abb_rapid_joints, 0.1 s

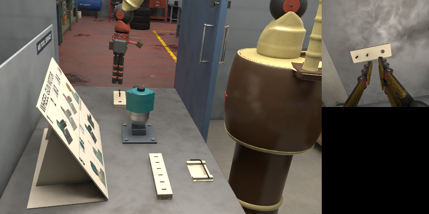R joints 5 37 30 79 1 30 -13, 673 -57 112, 6 0 -100, -11 99 0, 18. Torso joints 411. Base. Camera 365 1201 527, 8 -92 -39, -99 -12 8
MoveAbsJ [5.4,37.0,29.5,79.3,1.0,30.4,-12.5], vmax, fine, tool0;
g_MoveTo 18.3;
Set_torso [410.9];
Set_base [0.0,0.0,0.0];

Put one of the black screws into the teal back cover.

MoveAbsJ [7.6,41.9,28.5,75.2,-0.2,33.1,-15.3], vmax, fine, tool0;
Set_base [-0.1,0.0,0.0];
